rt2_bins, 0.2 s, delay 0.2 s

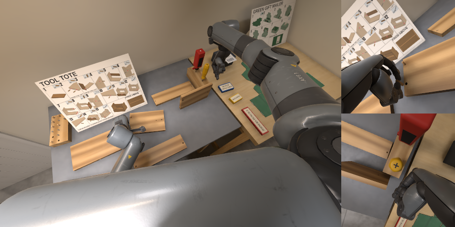R 574 -353 159, -85 1 -52, 52 1 -85, 0, tips 23 44 80, 24 47 124, 6 44 75, -13 40 67. L 400 176 46, 4 3 -100, -95 -31 -5, 0, tips 17 -36 107, 25 -54 109, 6 -45 64, -14 -43 57. Base. Head -9 62. Camera 113 -10 698, 46 -7 -89, -16 -99 0

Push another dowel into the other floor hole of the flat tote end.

0 128 128 128 128 128 128 255 128 128 128 128 128 128 128 128 128 128 128 128 132 126 127 133 124 128 254 128 128 128 128 128 128 128 128 128 128 128 128 128 128 128 128 128
